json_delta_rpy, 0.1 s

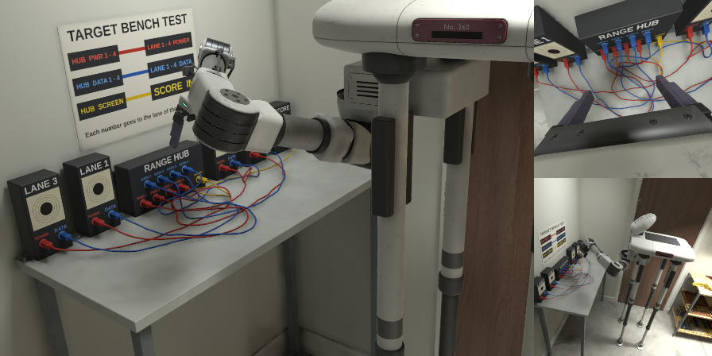R 683 83 1067, 46 0 -89, 0 -100 0, 110. Base. Camera -333 999 1450, 61 -71 -35, -77 -63 -7

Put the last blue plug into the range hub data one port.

{"done": true}
